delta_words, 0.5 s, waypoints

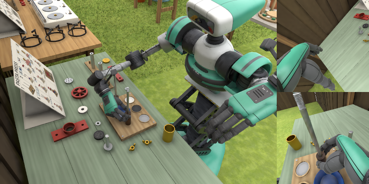R -28 744 672, 72 70 0, 1 0 -100, 21, tips 15 27 124, 24 62 125, 6 63 125, -10 43 56, -22 42 51. L 239 406 334, 0 100 0, 97 0 23, 96, tips 15 12 123, 21 -106 124, 4 -106 125, -13 -107 122, -28 -104 102. Base. Camera 1592, 2 67 74, 100 -3 0

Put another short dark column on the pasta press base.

R down 1 away 1 cw 1 open 12t500493500i500508500m500509500r500499501l500499501 L right 0 B500500500
